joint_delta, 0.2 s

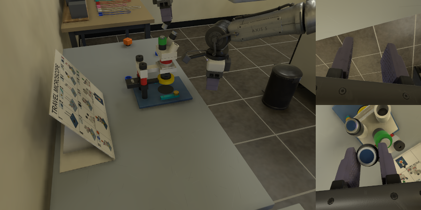R joints 96 9 -102 116 93 -65 -51, 345 85 359, -8 21 -97, 41 90 15, 30. L joints 75 91 -108 134 66 -66 21, 280 410 233, 0 0 -100, -45 -89 0, 44. Torso joints 465. Base. Camera 645 1016 694, -21 -74 -64, -96 27 -1

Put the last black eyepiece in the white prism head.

R500421500473503474467494 L500500500501500500500500 B500500500
